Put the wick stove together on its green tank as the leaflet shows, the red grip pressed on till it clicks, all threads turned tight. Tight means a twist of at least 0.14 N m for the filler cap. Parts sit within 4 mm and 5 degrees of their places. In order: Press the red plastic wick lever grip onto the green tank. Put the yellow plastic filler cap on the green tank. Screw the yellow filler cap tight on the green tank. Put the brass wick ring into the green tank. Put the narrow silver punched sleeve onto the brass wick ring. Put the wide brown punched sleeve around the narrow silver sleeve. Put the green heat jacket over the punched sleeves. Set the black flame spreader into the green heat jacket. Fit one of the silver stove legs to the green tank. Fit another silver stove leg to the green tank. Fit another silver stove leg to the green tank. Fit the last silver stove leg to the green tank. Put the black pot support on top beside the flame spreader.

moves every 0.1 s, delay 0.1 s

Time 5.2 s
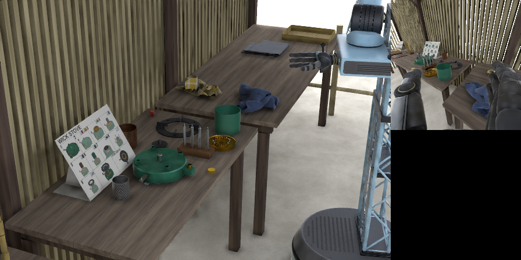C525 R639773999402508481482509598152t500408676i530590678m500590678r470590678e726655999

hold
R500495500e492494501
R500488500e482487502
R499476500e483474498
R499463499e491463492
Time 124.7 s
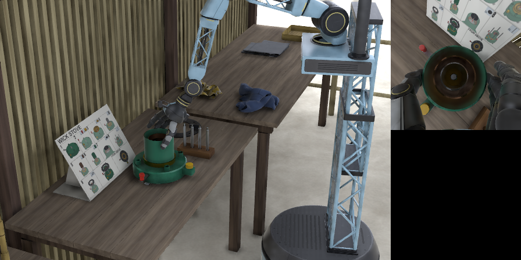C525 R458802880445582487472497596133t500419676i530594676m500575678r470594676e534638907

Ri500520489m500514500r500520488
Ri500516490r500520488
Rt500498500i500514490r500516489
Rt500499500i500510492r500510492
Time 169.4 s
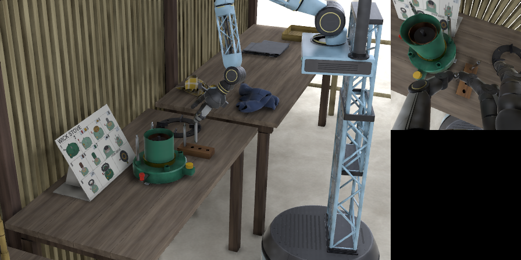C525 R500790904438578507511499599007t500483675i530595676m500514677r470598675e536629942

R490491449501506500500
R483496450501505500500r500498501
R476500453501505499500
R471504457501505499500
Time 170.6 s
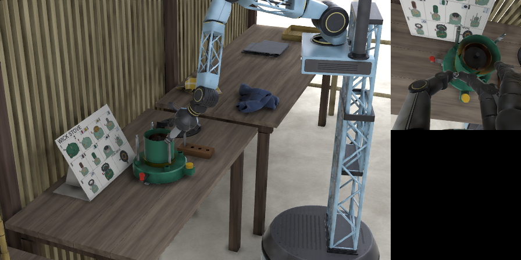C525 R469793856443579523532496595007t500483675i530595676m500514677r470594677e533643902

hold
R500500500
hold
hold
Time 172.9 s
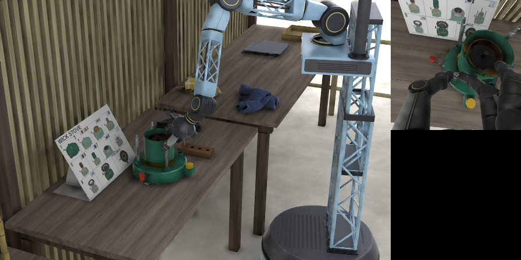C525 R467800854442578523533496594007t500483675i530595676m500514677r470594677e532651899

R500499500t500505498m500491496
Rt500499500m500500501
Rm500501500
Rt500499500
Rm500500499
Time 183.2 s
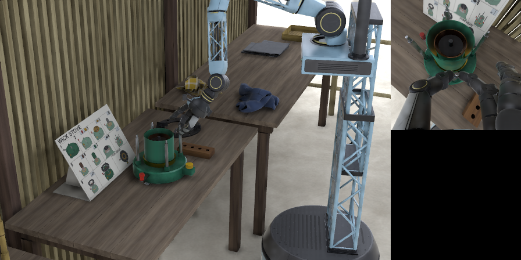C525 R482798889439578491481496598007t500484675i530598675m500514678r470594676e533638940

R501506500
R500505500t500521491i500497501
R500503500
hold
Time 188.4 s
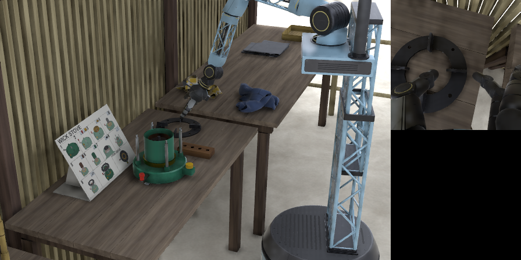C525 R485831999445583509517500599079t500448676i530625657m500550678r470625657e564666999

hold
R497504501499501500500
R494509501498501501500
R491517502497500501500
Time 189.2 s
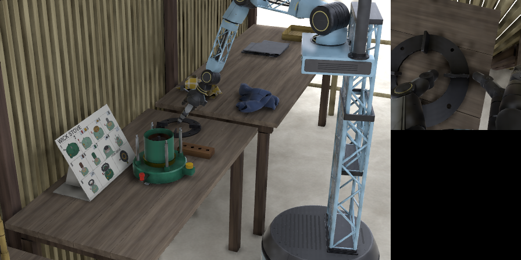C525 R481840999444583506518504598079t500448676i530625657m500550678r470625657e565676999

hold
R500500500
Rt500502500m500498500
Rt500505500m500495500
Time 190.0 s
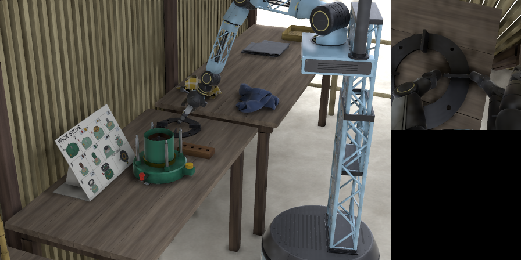C525 R481841999444583506518504598062t500456676i530625657m500541678r470625657e565678999

Rt500508498i500498502m500486497r500496504
Rt500515496i500494505m500473492r500493506
Rt500523494i500491508m500463488r500493506
Ri500491507m500465488r500492506
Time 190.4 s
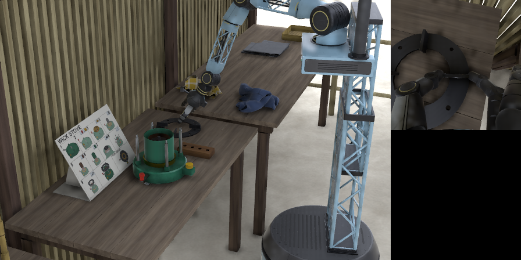C525 R481841999444583506518504598054t500460675i530621660m500538677r470620661e566678999

Rt500525494i500492506m500463488r500492506
Ri500492506r500492506
Ri500492505r500492505
R500498500i500492505r500492505
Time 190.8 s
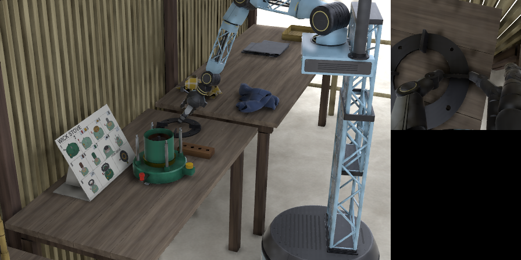C525 R481841999444583506518504598053t500461675i530612668m500538678r470612667e565678999

R500495500i500495503r500492505
R500489499i500494503r500492505
R500476497t500524493i500495503r500493504
R500464493499501500500
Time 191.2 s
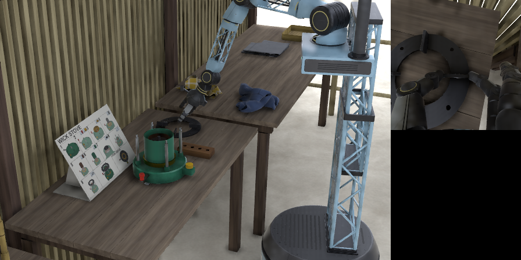C525 R481838999444583507518504598054t500460676i530603672m500537677r470602673e565676999

R500455485i500495502e497455491
R501451477498502500500i500497501r500498501e494452485
R501451471e494450481
R501452468498502500500i500497501r500498501
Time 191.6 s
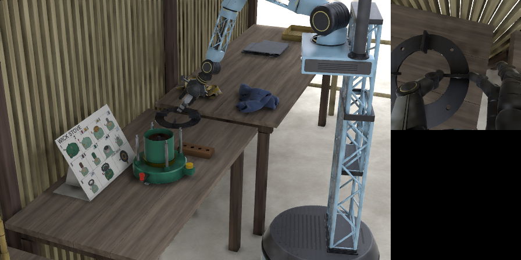C525 R481820999444583508520504598054t500460676i530598675m500537677r470599675e562659999

R501454467498503500500
R500454466498503500500
R500456463498503500500
R500459460
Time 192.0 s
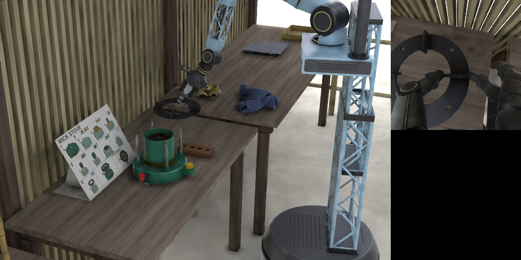C525 R481801998445583510523504597054t500460676i530596676m500537677r470597676e559638999

R501464457498502501500
R501468454498503501500
R501472451498503500500
R500476448498503500500
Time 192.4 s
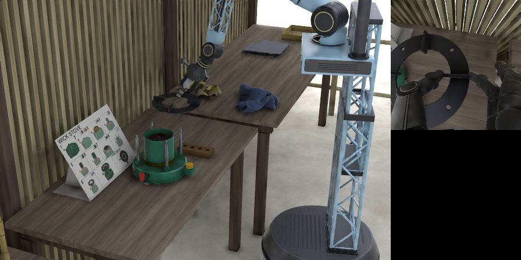C525 R481787980444582512527505596054t500460676i530596676m500537677r470597676e556623988

R500481447498503500500
R501485446498503500500e490486456
R501489446e490490456
R501492445499502501500
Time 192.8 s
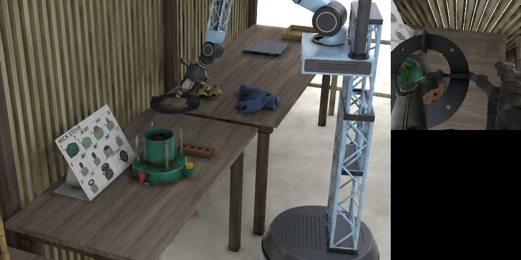C525 R482780957445583513531506595054t500460676i530596676m500537677r470597676e551614969

R502495445498503500500
R502497444498503500500
R501498444498503501500
R501499444499502501500
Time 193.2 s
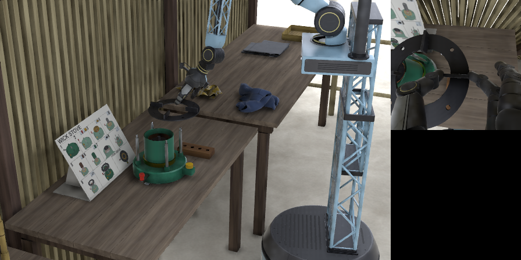C525 R482779934446583515535506593054t500460676i530595676m500537677r470597676e547612950

R501500445499502500500
R502501445498503500500
R501503446498503501500
R501504451498502501500
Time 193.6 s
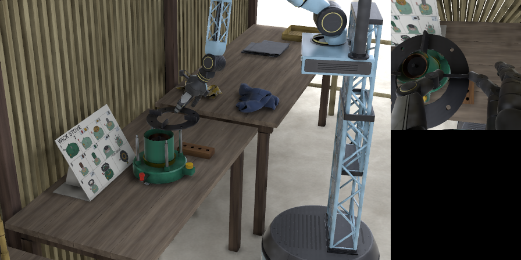C525 R482780911446583517539507592054t500460676i530595676m500537677r470597676e544613931

R501504464498501501500
R500502478498501501500
R501501491
R501500496498500501500
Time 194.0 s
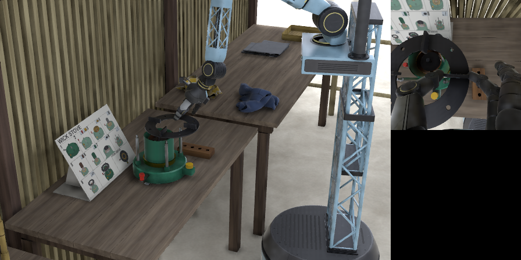C525 R482782898446583517541507591054t500460676i530595676m500537677r470597676e542617919

hold
R501498500498500501500
hold
hold
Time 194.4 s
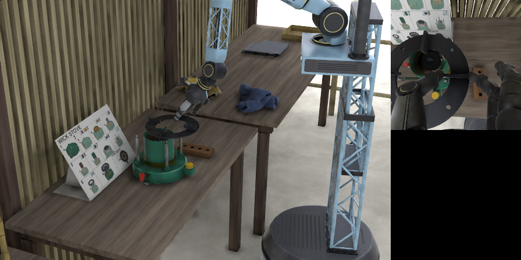C525 R482782897446582517541508591054t500460676i530595676m500537677r470597676e542617919

hold
R492501500498500501500
R484504502
R475506504498500501500
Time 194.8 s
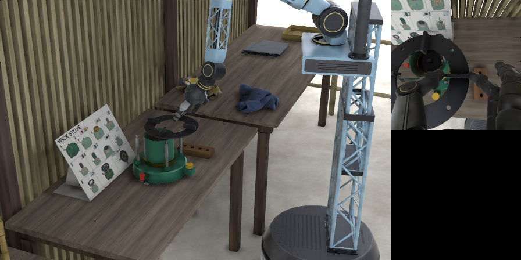C525 R480783897446582517541508591054t500460676i530595676m500537677r470597676e542618919

R472506504
R474505504498500502500
R480505503
R488503502
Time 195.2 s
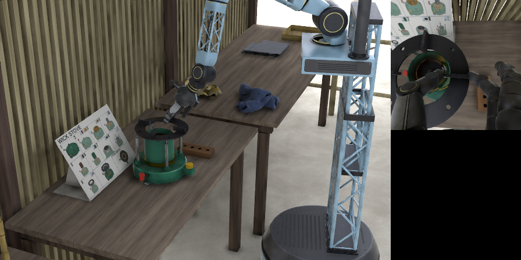C525 R469786899445582516541509591054t500460676i530595676m500537677r470597676e539623919

R496504500
R501506499
R502509500
R501509500
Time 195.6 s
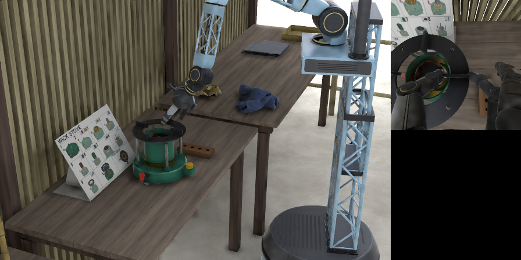C525 R467789899445582516540509591054t500460676i530595676m500537677r470597676e537626920

R500507500
R500503500
hold
hold
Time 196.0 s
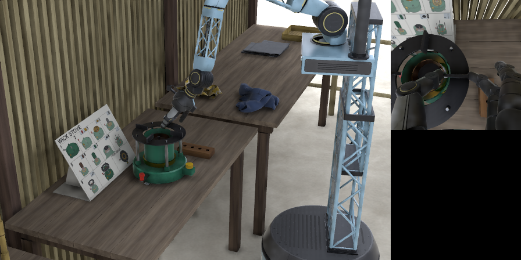C525 R467792899445582516540509591054t500460676i530595676m500537677r470597676e536629920

hold
R500500500500500500500t500519495m500472493
R500499500t500507499m500490499
Rt500499500m500500501
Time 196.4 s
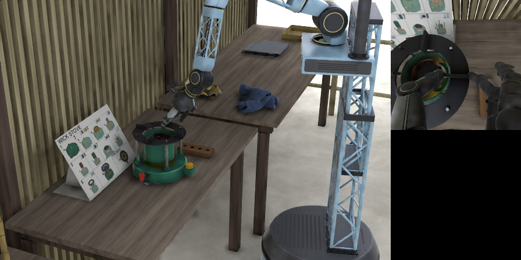C525 R467792899445582517540509591054t500460676i530595676m500537678r470597676e536629920

Rm500501500
Rt500499500
hold
Rt500498500m500502500
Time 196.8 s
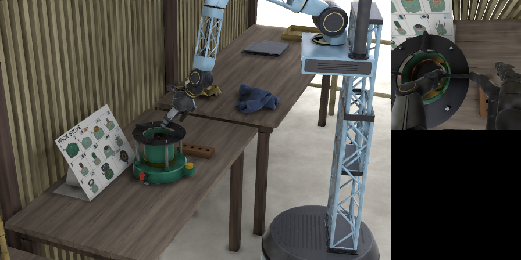C525 R467792899445582516540509591058t500458676i530595676m500540678r470597676e536629920

Rt500493500i500510495m500506500r500509495
Rt500489499i500517491m500511500r500516490
Rt500488500i500517490m500513500r500520487
Ri500516489r500516489
Ri500514490m500505500r500513490
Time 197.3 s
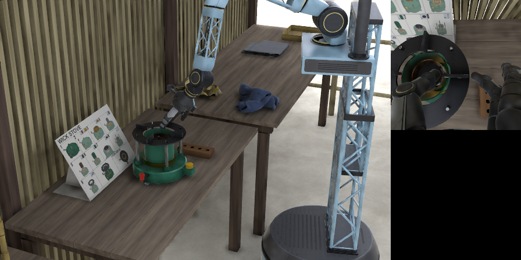C525 R467792899445582516540509591076t500450676i530609669m500549678r470610668e536629920

R500496501i500511492
R500491500i500507495r500505496
R504481499r500503498
R511472496i500501499
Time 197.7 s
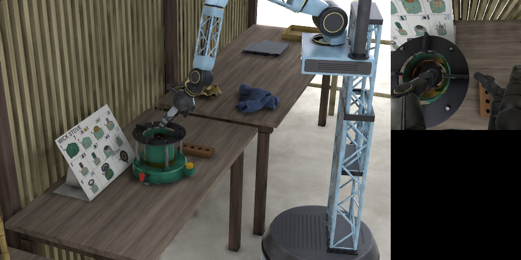C525 R467790899445582516540510591085t500445676i530624658m500553678r470623658e537627920

R520466492
R529466488r500501499
R534469486
R536473485
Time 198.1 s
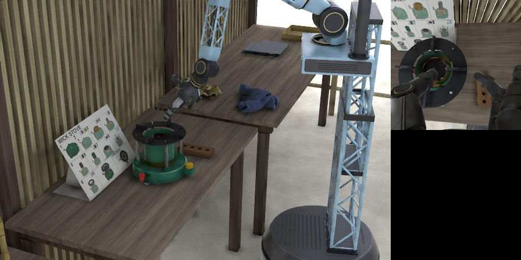C525 R475777896444582516540510591085t500445676i530624657m500553678r470623658e544615919

R530479487
R520486492
R510493496
hold
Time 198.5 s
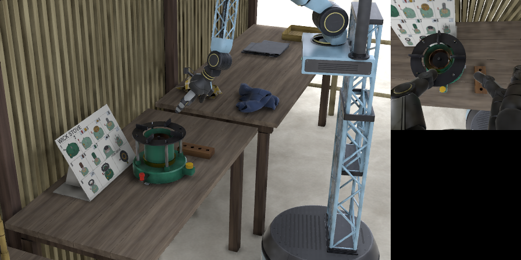C525 R487768891444582516540510591085t500445676i530625657m500553678r470623658e550605916

hold
R500500500
hold
hold
